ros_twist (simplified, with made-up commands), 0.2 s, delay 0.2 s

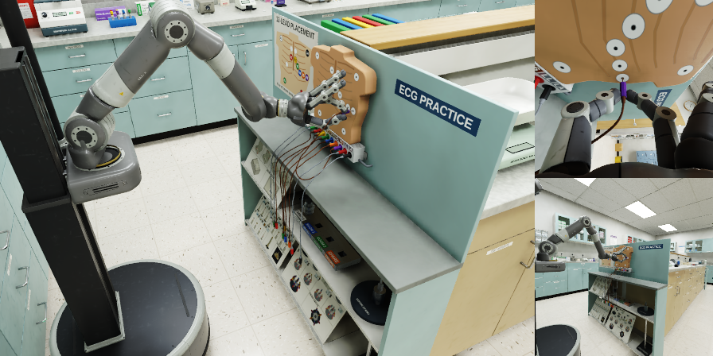R 814 -154 1027, 86 -50 -5, -5 -17 98, 4, tips 0 -16 175, 30 124 157, 0 11 177, -30 126 156. Base. Camera 135 -1157 1580, 32 77 -56, 92 -39 -2

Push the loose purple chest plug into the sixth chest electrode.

twist: {linear: {x: 0.015, y: 0.003, z: 0.001}, angular: {x: 0.00, y: 0.04, z: -0.13}}
gripper: {position: 0.000}
thumb: {thumb_x: 0.000, thumb_y: 0.000, thumb_z: 0.000}
index: {index_x: 0.000, index_y: 0.000, index_z: 0.000}
middle: {middle_x: 0.000, middle_y: 0.000, middle_z: 0.000}
ring: {ring_x: 0.000, ring_y: 0.000, ring_z: 0.000}
cmd_vel: {linear: {x: 0.000, y: 0.000}, angular: {z: 0.00}}
